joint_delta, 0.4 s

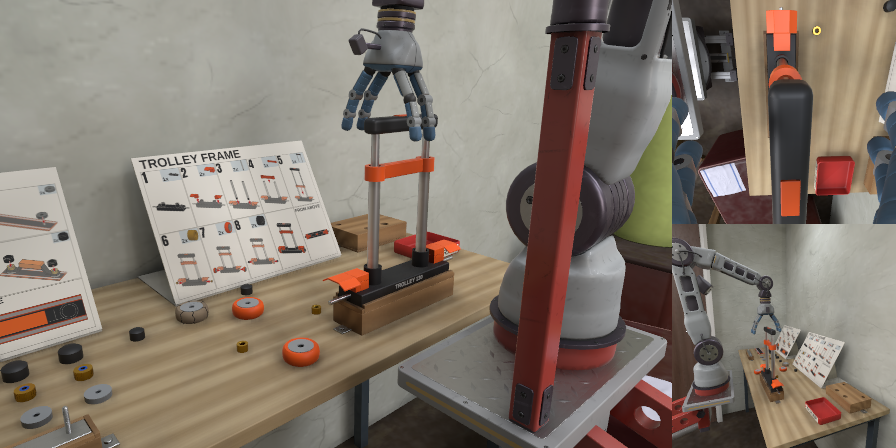R joints -4 -16 126 4 68 1, 603 36 340, 3 6 -100, 100 2 3, 126, tips 18 -76 146, 18 74 147, -18 74 147, -18 -74 147. Torso joints 343. Base. Camera 14 660 426, 72 -63 -28, -66 -75 0

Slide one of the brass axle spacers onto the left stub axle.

R497494469497538511486t500513501i500489500m500489500r500511500 B500500500
